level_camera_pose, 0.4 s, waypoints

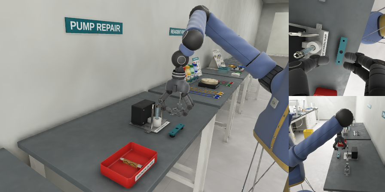R 164 370 876, 0 100 1, 91 0 -42, 38, tips 0 -31 158, 15 30 160, -15 29 160. Camera 1289, 1 31 95, 100 -4 0
R541593469500600501591500458038t500500500i500500500m500500500

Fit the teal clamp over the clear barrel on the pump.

R546608466500600500584500446038
